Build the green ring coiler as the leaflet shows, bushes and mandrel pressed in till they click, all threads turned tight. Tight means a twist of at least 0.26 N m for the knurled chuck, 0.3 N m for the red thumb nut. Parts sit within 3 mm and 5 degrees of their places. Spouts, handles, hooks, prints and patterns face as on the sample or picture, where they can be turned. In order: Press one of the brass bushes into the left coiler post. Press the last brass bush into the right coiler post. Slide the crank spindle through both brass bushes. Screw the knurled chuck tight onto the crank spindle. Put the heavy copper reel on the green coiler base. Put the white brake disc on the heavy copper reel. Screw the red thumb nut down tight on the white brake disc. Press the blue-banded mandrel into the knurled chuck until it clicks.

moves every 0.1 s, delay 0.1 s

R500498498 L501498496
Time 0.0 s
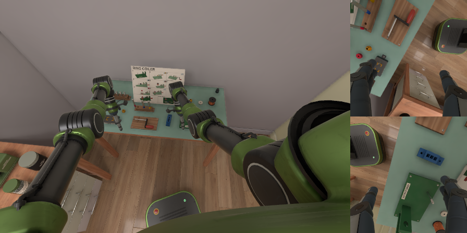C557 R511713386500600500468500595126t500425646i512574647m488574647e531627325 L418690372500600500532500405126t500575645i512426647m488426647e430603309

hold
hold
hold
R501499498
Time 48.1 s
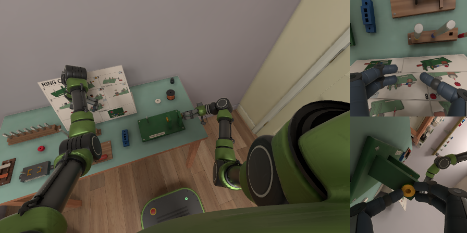C557 R513671365404505473514424437022t500480627i512519629m488520629e556652283 L380664368519598488403516484040t500529629i512472631m488472631e419616297

R499475518509492488500i500510501m500509501 L418475462498502483500
R477466518514488481500 L422478451501502484500
R456462513519485476500t500497501 L426482443504503486500
R437468501522482472500 L433486434506504488500
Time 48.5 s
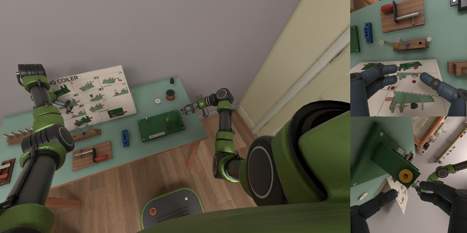C557 R507662370412529463508432427041t500470629i512528630m488528630e555650292 L352657352537592487407535487040t500529629i512472631m488472631e401608294

R424477488523482471500 L440488428508505491500
R418489475522482473500 L450491421509506495500
R416498467521483475500 L461494415510506498500
R417505460520485477500 L477497411510507504500
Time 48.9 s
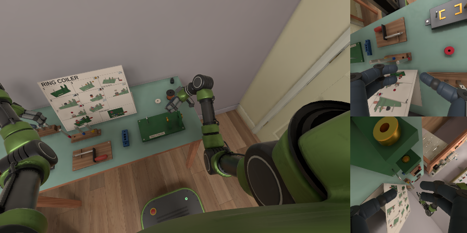C557 R486660365430558458506447416042t500470629i512529630m488529630e545648295 L338654332542590492409542495040t500529629i512472631m488472631e393616279

R419509457519486478500 L493499408510509509500
R421513453518486480500 L512501409508510516500
R423515452518487481500 L528503412507511520500
R425517450518487482500 L542503419505511524500
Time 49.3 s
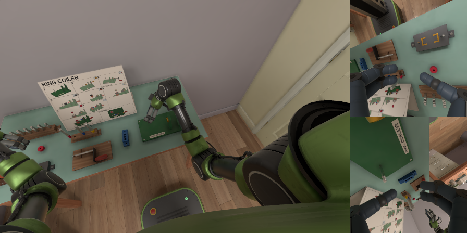C557 R461664352453580463509463408042t500470629i512529630m488529630e534648291 L338655304529596499405529507040t500529629i512472631m488472631e402635260

R426518448518487482500 L549503428503511525500
R426519447517488483500 L546502442501509522500
R427519445517488483500 L537501458500506518500
R427519444518488484500 L523501475500504511500
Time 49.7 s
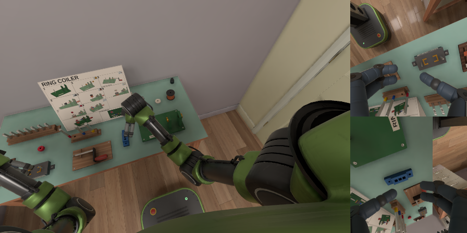C557 R438670336474593474516478404042t500470629i512529630m488529630e521646287 L350656285505600500402505518040t500529629i512472631m488472631e424650244

R429520443518488484500
R432520444518488485500
R437518446516489486500
R450514455513491489500
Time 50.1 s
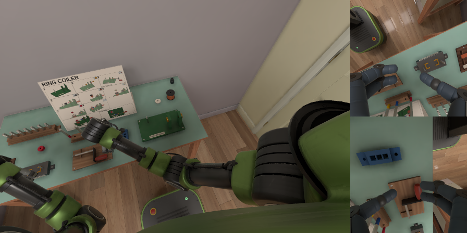C557 R417677320493599490526492404042t500470629i512529630m488529630e505639280 L353657282500600500402500520040t500529629i512472631m488472631e429651241

R464510466510493492500
R480506479
R490503489504498498500 L502498500
hold
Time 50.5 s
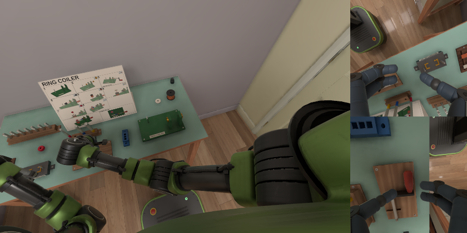C557 R408680311501600499531499405042t500470629i512529630m488529630e497635276 L354657282500600500402500520040t500529629i512472631m488472631e429651241

hold
R500499499
hold
hold
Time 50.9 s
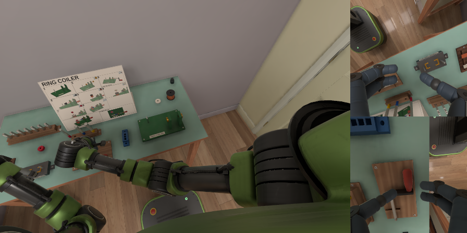C557 R407680311501600500531500405042t500470629i512529630m488529630e496634276 L353657282500600500402500520040t500529629i512472631m488472631e429651241

hold
hold
hold
R502499500 L502499500
R503499500 L503498500
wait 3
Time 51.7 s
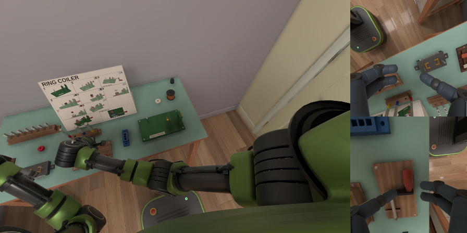C557 R407680311501600500531500405042t500470629i512529630m488529630e496634276 L354656282500600500402500520040t500529629i512472631m488472631e429651241

hold
R502508500
R502517501
R503526501
R503529501
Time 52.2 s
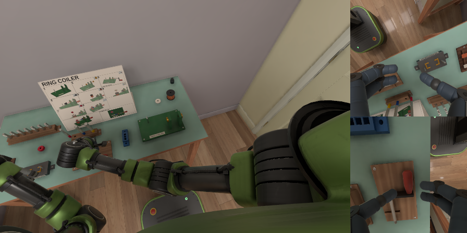C557 R408684311501600500531500405042t500470629i512529630m488529630e497635276 L354656282500600500402500520040t500529629i512472631m488472631e429651241

R503527500
R502522500
R501514500
R501508500
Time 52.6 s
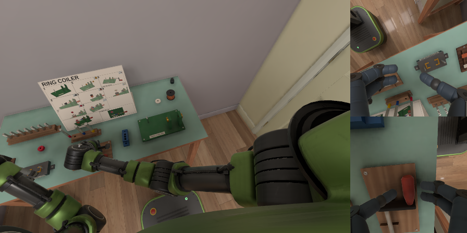C557 R408692312501600500531499405042t500470629i512529630m488529630e498635276 L354656282500600500402500520040t500529629i512472631m488472631e429651241

hold
hold
R501500499
hold
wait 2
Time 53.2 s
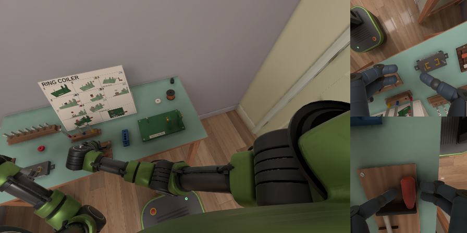C557 R408693312501600500531500405042t500470629i512529630m488529630e498635276 L354656282500600500402500520040t500529629i512472631m488472631e429651241

Rt500504500i500496500m500496500
Rt500505500i500495500
Rt500505500m500496500
Rt500505500i500495500m500496500
Rt500505500i500495500m500496500
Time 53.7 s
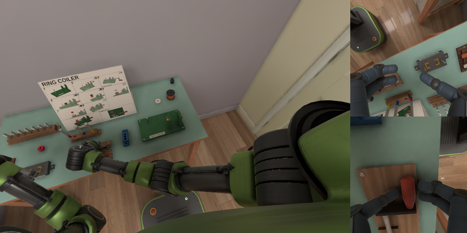C557 R408693312501600500531500405033t500475629i512524630m488525630e498635276 L354656282500600500402500520040t500529629i512472631m488472631e429651241

Rt500505500i500495500m500496500
Rt500505500i500495500m500496500
Rt500505500i500495500m500496500
Rt500499500i500501500m500496501
